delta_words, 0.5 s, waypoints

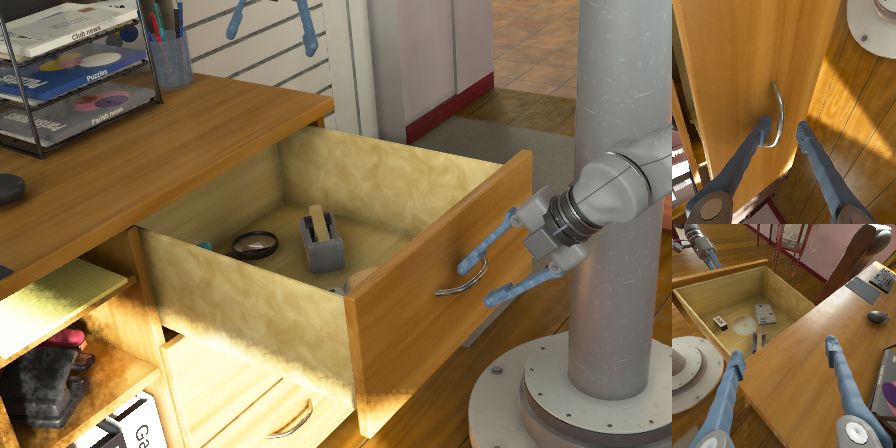R -152 412 1420, -8 59 -80, -91 -37 -18, 124. L 133 648 985, -63 70 33, 56 71 -43, 40. Camera 750, -5 48 88, 99 11 0

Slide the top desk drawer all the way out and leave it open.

R away 1 tipaway 0 L right 20 up 20 near 11 tipaway 0
